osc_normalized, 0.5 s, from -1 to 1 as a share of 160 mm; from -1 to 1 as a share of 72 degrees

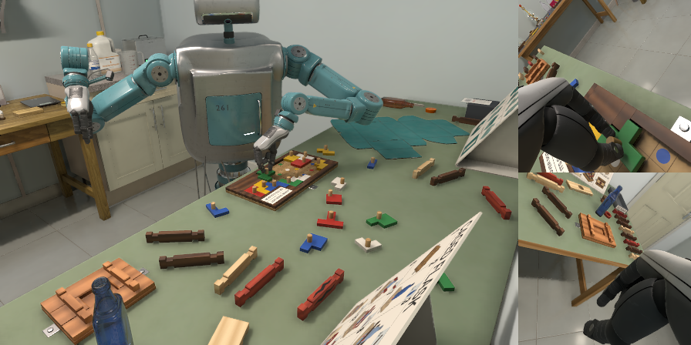R 380 -441 975, 0 0 -100, 100 0 0, 12, tips 15 28 125, 15 65 126, 7 43 74. L 388 61 822, 1 1 -100, -39 92 0, 2, tips 15 -33 124, 16 -56 126, 6 -44 68. Base. Camera 1410 -153 1310, -89 17 -43, 20 98 -3

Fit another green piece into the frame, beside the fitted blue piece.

[0.000, 0.000, 0.000, 0.000, 0.000, 0.000, 0.75, 0.000, 0.000, 0.000, 0.000, 0.000, 0.000, 0.000, 0.000, 0.000, -0.002, -0.014, -0.022, 0.000, 0.000, 0.000, 1.00, 0.000, 0.000, 0.000, 0.000, 0.000, 0.000, 0.000, 0.000, 0.000, 0.000, 0.000, 0.000]
